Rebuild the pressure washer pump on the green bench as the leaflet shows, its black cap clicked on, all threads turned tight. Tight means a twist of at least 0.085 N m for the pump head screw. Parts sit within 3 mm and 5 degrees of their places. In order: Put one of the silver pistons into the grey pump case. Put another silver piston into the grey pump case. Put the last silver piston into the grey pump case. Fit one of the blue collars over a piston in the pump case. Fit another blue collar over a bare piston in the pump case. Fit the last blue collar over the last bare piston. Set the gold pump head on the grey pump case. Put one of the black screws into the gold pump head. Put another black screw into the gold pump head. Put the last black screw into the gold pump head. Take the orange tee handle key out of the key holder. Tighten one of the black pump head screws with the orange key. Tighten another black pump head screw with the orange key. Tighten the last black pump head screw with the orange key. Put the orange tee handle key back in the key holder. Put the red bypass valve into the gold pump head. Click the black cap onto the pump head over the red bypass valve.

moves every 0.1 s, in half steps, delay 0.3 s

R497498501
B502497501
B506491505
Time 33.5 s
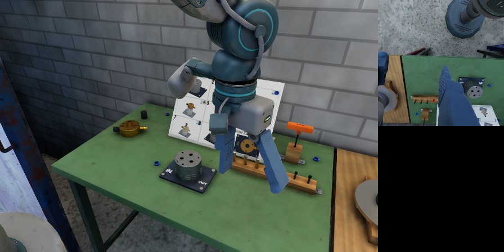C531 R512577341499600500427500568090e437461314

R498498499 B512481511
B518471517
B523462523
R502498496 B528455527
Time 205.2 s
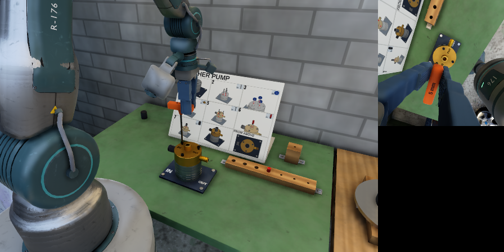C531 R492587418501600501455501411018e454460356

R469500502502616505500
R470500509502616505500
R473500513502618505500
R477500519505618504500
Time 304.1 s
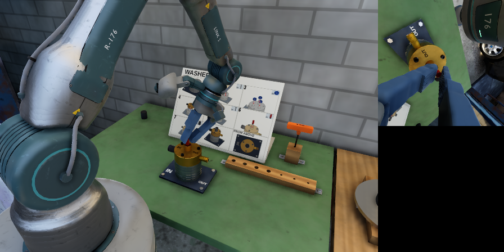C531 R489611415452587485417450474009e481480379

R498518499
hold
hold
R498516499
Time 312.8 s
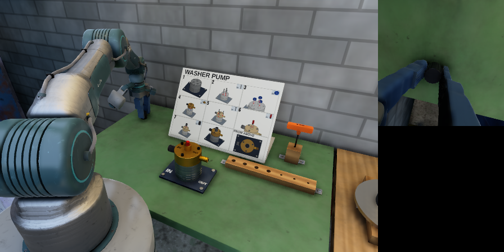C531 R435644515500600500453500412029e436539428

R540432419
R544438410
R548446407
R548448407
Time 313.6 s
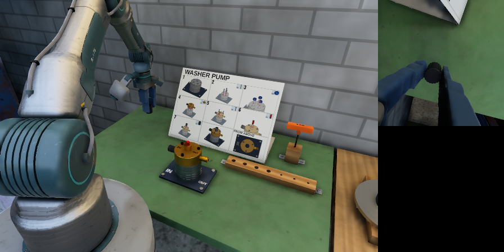C531 R448624492500600501453501412029e443502414

R552458402
R549458403
R549458403
R552460402
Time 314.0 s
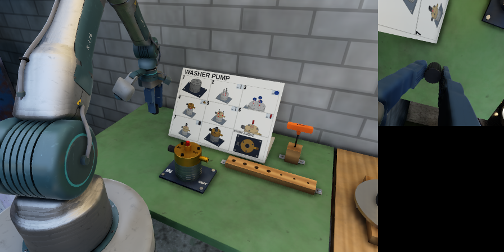C531 R458615473500600501453501411029e447486401

R552464402
R552466402
R552468401
R552472401
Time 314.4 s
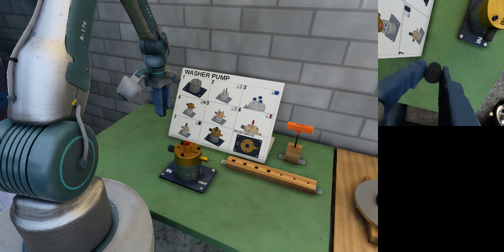C531 R467607454500600501453501411029e451475387

R553478399
R552488401
R550506406
R544524416
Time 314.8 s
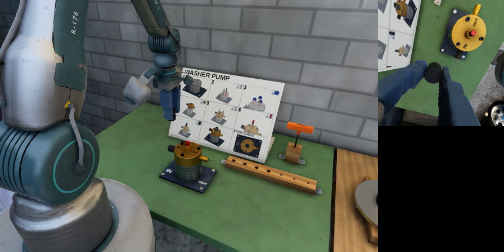C531 R478601434499600501453501412029e454466373

R529534445
R515534474
R503524493
R500510496
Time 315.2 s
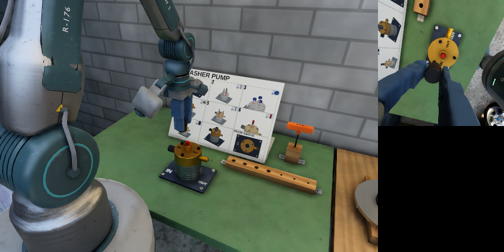C531 R487602416499600501453501412029e457463363

R499500497
hold
R500498500
hold
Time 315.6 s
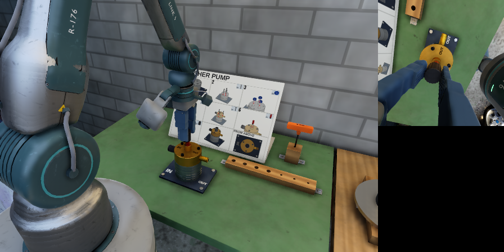C531 R489607413500600500453500412029e460464365

hold
hold
hold
R496498498
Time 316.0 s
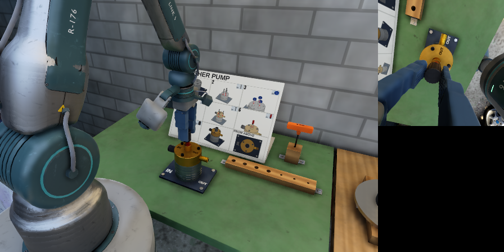C531 R489607413500600500453500412029e460465365

R496498500
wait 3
R504512495
R509524493
R507528494
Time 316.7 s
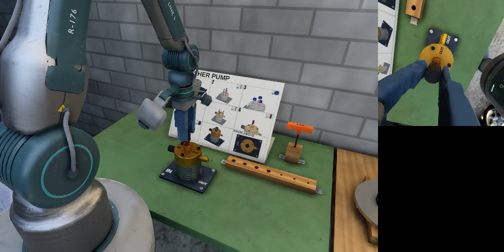C531 R489607413500600500453500412029e460465365

R503522497
R499526497
R498536499
R498548499498500499500
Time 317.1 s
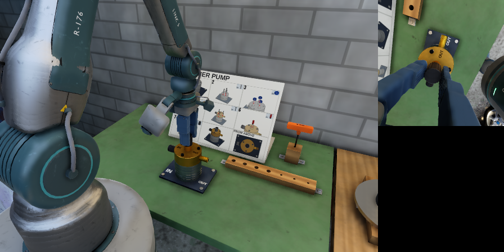C531 R491611412500600500453500412029e462466368

R500546500
R498518499
R498518499
hold
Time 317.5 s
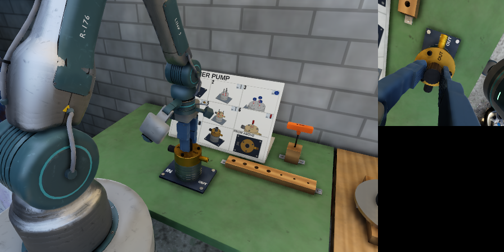C531 R490617412500600500453500412030e465469372

hold
R498508499
R498500499
R498496499
R498494499
hold
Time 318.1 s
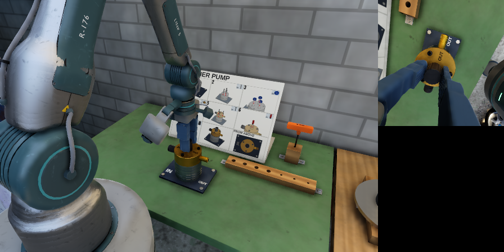C531 R490617412500600501453501412029e465469372

hold
R498496499
R498498499500500500513
hold
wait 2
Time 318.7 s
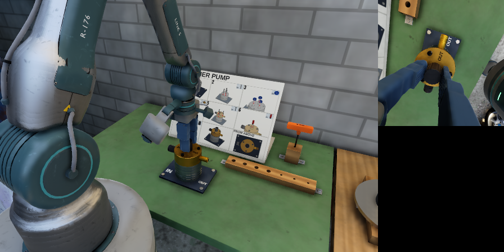C531 R490617412500600500453501412029e465469372

R498496499
R498482499
R497462497500500500500
R496434494
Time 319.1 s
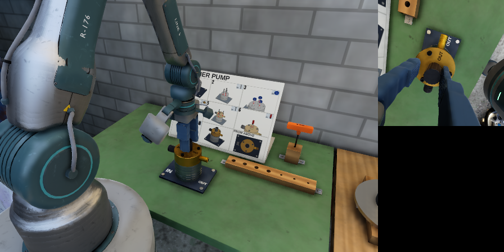C531 R490617412500600500453500412042e465469372

R494416489
R487412475
R477420458
R467434443
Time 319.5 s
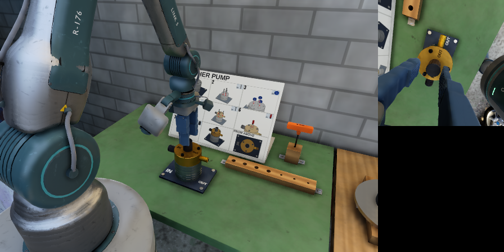C531 R490608411500600500453500412042e462466367

R467446439
R473462450
R482476464
R491488481
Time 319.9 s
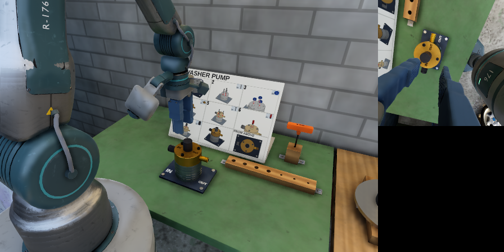C531 R485593403500600501453501412042e452458351

R495494491
R497496497
hold
hold
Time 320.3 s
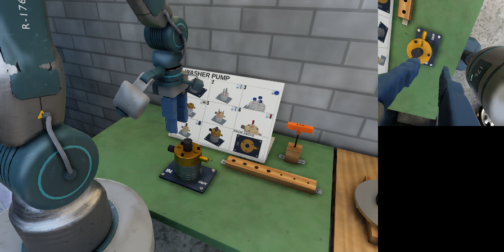C531 R482589397500600500453500412042e446456341

hold
hold
hold
hold
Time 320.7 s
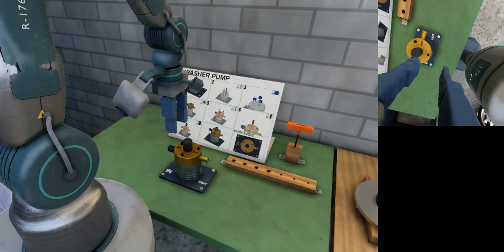C531 R482589397500600500453500412042e445456341

hold
hold
hold
hold
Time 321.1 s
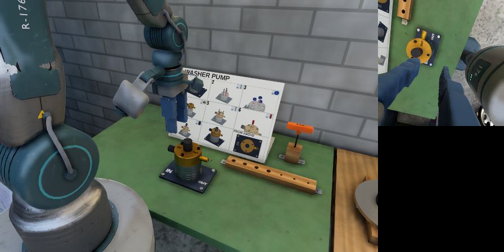C531 R482589397500600500453500412042e445456341

done
